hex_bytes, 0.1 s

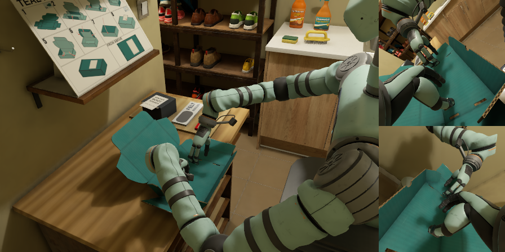R 12 689 811, -2 100 -4, -62 -4 -78, 44, tips 13 11 105, 18 68 105, 3 67 105. L -52 698 704, 1 100 0, -30 0 -96, 39, tips 12 -14 104, 18 -65 105, 4 -66 106. Base. Camera 767, -2 56 83, 100 4 0

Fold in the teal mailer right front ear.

85477A79E6D982690072080080080080080080080080080080A7EE8C0800800800832800800800800800800800800800800800800
